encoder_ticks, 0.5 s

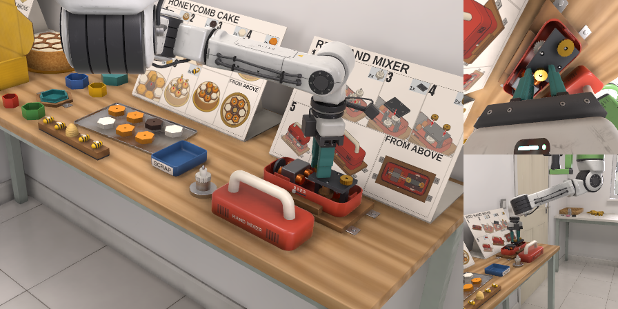R joints -45 73 103 111 110 84 -28, 817 -43 87, 0 0 -100, -65 -76 0, 32. Torso joints 532. Base. Camera -162 -635 722, 67 57 -48, 66 -75 3
1535,2879,3220,3307,3305,3007,1728,32,532,0,0,2048

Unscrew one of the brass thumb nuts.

1553,2958,3279,3310,3257,2926,2415,32,530,0,0,2048
